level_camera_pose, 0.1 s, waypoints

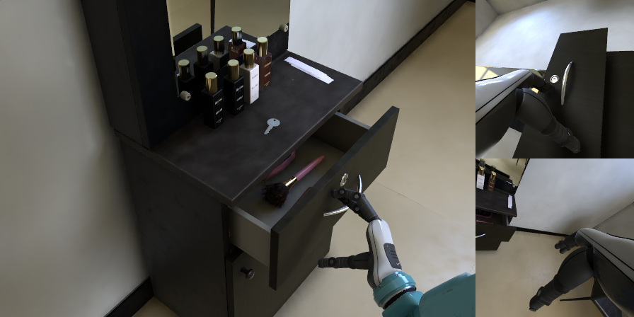R 476 357 583, 0 100 0, -10 0 100, 96, tips 15 -12 123, 21 106 124, 4 106 125. L 147 730 589, -72 34 60, -26 67 -70, 96, tips 15 12 123, 21 -106 124, 4 -106 125. Camera 1186, -1 69 72, 100 2 0
R619589396500600500490500600096t500500500i500500500m500500500 L537682397428534560474567430096t500500500i500500500m500500500

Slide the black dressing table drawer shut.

L530682403428535560474566430096
